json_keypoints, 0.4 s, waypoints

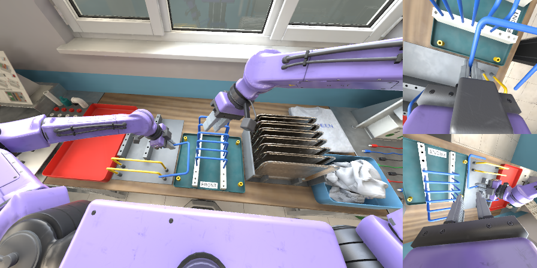R 376 -5 1170, -11 47 -87, -33 81 48, 30. L 397 170 961, 6 -35 -93, -99 -10 -3, 8. Base. Head 5 58. Camera 119 7 1531, 53 5 -85, 9 -100 0
{"right": {"points": [388.9, -62.0, 1274.7, 384.2, -25.5, 1157.7, 367.7, 15.2, 1181.8]}, "left": {"points": [389.6, 212.1, 1072.7, 383.1, 168.4, 960.3, 410.7, 171.3, 961.0]}, "base": [0.0, 0.0, 0.000], "head": [0.087, 1.012]}

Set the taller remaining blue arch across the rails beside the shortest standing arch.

{"right": {"points": [370.7, -30.7, 1270.0, 361.7, 16.6, 1157.3, 354.2, 57.0, 1185.9]}, "left": {"points": [388.9, 236.3, 1091.6, 391.1, 159.7, 998.6, 410.9, 162.6, 998.9]}}
